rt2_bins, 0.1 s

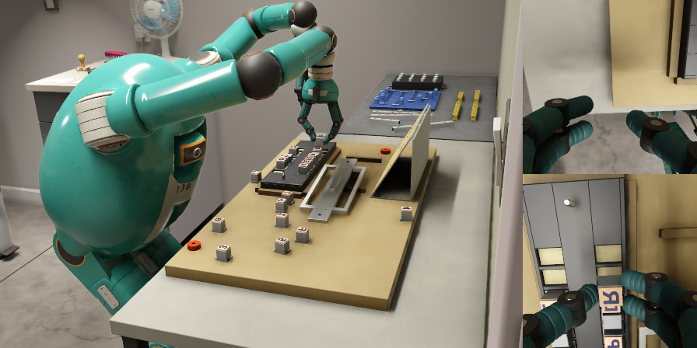R 430 155 97, -3 0 -100, 100 -1 -3, 16, tips 0 -16 145, 12 17 146, -12 17 146. L 339 347 138, 1 0 -100, -10 -99 0, 27, tips 0 22 145, 12 -22 146, -12 -22 146. Base. Camera 806 -1202 539, -34 87 -36, 94 35 -6

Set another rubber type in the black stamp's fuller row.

0 128 127 125 128 128 128 252 128 128 128 128 128 128 128 128 128 128 128 128 128 128 128 200 128 128 128 128 128 128 128 128 128 128 128 128
